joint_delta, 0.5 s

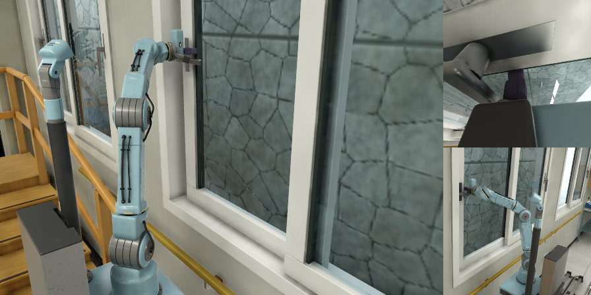R joints -37 7 16 62 -95 67 -45, 493 273 1634, 100 -4 -1, 1 0 100, 0. Torso joints 571. Base. Camera -338 -951 1745, 59 74 -32, 78 -62 0

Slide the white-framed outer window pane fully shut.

R440563512423446544479501 B500500500
